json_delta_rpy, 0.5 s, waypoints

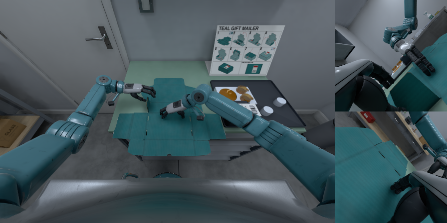R 446 -28 15, 12 2 -99, 3 100 2, 96, tips 15 -9 123, 21 103 125, 4 102 125. L 539 107 66, 9 -58 -81, 2 81 -58, 55, tips 16 -13 124, 21 -83 125, 4 -83 125. Base. Head 0 56. Camera 126 0 541, 56 0 -83, 0 -100 0

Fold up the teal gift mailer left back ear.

{"right": {"position": {"x": -0.9, "y": -1.3, "z": -17.3}, "rotation": {"roll": -1.1, "pitch": 0.9, "yaw": -0.2}, "grip": 0.97, "thumb": {"thumb_x": 1.7, "thumb_y": 5.4, "thumb_z": 0.6}, "index": {"index_x": -0.7, "index_y": -1.0, "index_z": 0.0}, "middle": {"middle_x": -1.5, "middle_y": 3.1, "middle_z": 1.6}}, "left": {"position": {"x": 24.5, "y": 3.7, "z": -15.8}, "rotation": {"roll": 2.7, "pitch": 4.2, "yaw": 3.0}, "grip": 0.34, "thumb": {"thumb_x": -0.4, "thumb_y": -7.9, "thumb_z": -0.2}, "index": {"index_x": 0.0, "index_y": 9.1, "index_z": -0.1}, "middle": {"middle_x": 0.0, "middle_y": 6.9, "middle_z": 0.0}}, "head": {"pan": 0.1, "tilt": -0.1}}
